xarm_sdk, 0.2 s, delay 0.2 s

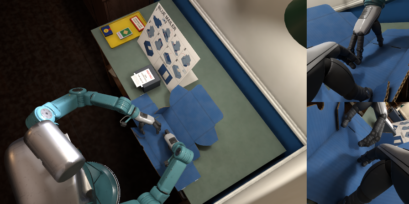R 591 -78 15, 3 2 -100, 11 99 3, 96, tips 15 -10 123, 21 103 125, 4 102 125. L 532 25 34, -7 -48 -87, -88 44 -17, 60, tips 14 -11 124, 21 -86 126, 4 -86 125. Base. Camera 339 -324 1407, 20 33 -92, 87 -49 1
right.set_servo_cartesian([591.4, -77.6, 15.3, 178.5, 1.8, 173.9])
right.set_gripper_position(850)
right.move_thumb(15.1, -10.0, 122.8)
right.move_index(21.1, 102.7, 125.2)
right.move_middle(4.5, 102.1, 125.0)
left.set_servo_cartesian([531.6, 25.2, 34.1, -168.9, -27.1, -121.3])
left.set_gripper_position(534)
left.move_thumb(14.1, -10.8, 124.2)
left.move_index(21.0, -86.1, 125.5)
left.move_middle(4.1, -86.2, 125.2)
base.move(0.0, 0.0, 0.0)

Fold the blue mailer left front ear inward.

right.set_servo_cartesian([590.0, -80.4, 3.4, 178.9, 1.1, 173.8])
right.set_gripper_position(731)
right.move_thumb(15.0, -3.4, 123.8)
right.move_index(21.2, 103.5, 124.9)
right.move_middle(5.2, 94.0, 126.5)
left.set_servo_cartesian([533.2, 26.0, 33.1, -168.5, -26.5, -121.1])
left.set_gripper_position(578)
left.move_thumb(16.4, -6.7, 124.1)
left.move_index(21.0, -86.3, 125.5)
left.move_middle(3.8, -85.5, 125.2)
